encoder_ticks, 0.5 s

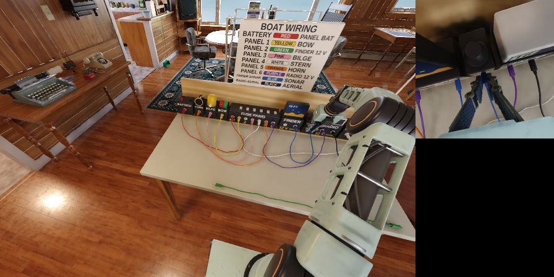R joints 27 59 13 54 -5 47 -19, 748 -244 69, 37 -1 -93, -1 -100 1, 13. Torso joints 299. Base. Camera -2 154 637, 68 17 -72, 24 -97 0
2355,2720,2191,2664,1996,2584,1827,13,299,0,0,2048

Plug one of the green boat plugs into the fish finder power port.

2357,2718,2194,2668,1998,2578,1825,28,299,0,0,2048
